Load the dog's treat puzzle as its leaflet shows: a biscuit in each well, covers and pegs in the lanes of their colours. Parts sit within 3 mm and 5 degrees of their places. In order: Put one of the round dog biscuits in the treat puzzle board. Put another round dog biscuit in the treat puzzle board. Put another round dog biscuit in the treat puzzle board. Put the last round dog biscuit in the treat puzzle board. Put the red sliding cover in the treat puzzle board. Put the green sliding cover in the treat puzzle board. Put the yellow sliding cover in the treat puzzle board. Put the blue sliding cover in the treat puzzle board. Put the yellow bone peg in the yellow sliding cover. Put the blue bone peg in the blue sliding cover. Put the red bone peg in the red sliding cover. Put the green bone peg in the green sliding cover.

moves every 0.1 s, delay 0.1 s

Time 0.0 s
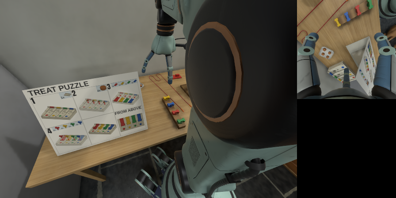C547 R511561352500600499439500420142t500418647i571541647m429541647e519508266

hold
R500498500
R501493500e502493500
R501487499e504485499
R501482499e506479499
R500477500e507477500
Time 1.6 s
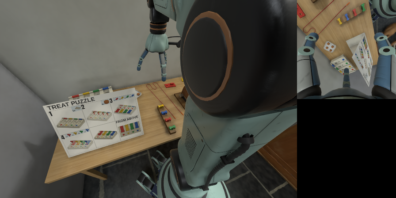C547 R505561357501600499439500420142t500418647i571541647m429541647e520509272

R499480501e502480501
R499480500e502480500
R500481500e501480500
R500483500e501480500
R500489500e501483499
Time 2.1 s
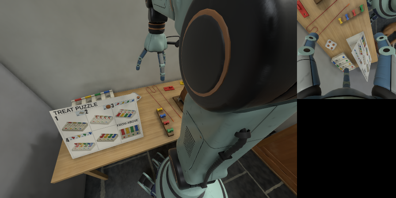C547 R504561358501600499440500420142t500418647i571541647m429541647e520509273

R500495500e501491499
hold
hold
hold
hold
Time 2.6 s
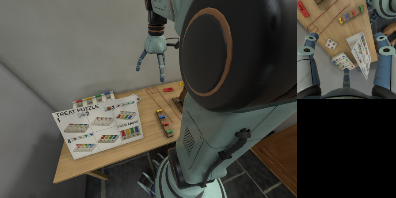C547 R503562358501600499440500420142t500418647i571541647m429541647e520508273

hold
R500500500 B501502496
B503507489
B505512481
B508517473
B510522465
B512526459
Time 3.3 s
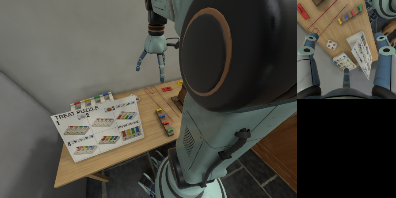C547 R503562358500600499440499420142t500418647i571541647m429541647e519508273

B514529453
B515532448
B516534445
B517535443
B517535442
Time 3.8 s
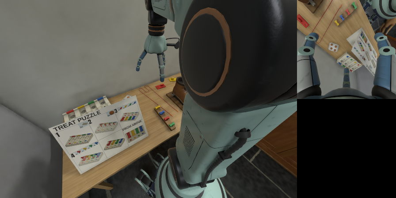C547 R503562358500600499440499420142t500418647i571541647m429541647e520508273

B517535443
B517534445
B516532448
B514530451
B512527457
